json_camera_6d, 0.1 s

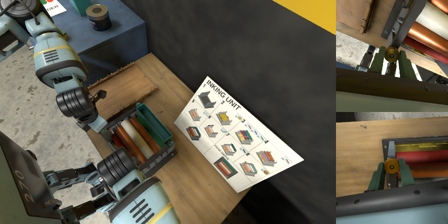R -125 220 551, -4 45 89, -77 -58 26, 28. L -267 65 623, -4 45 89, 80 55 -24, 28. Base. Camera 744, 4 -45 -89
{"right": {"position": [-0.125, 0.220, 0.551], "rotation": [-0.637, 0.678, -0.367, -0.770, -0.585, 0.256], "gripper": 0.028}, "left": {"position": [-0.267, 0.065, 0.623], "rotation": [0.595, -0.708, 0.380, 0.802, 0.548, -0.237], "gripper": 0.028}, "base": [0.000, 0.000, 0.000]}

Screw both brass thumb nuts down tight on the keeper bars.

{"right": {"position": [-0.125, 0.220, 0.551], "rotation": [-0.650, 0.668, -0.362, -0.759, -0.596, 0.262], "gripper": 0.040}, "left": {"position": [-0.267, 0.066, 0.622], "rotation": [0.602, -0.703, 0.378, 0.797, 0.554, -0.240], "gripper": 0.040}, "base": [0.000, 0.000, 0.000]}
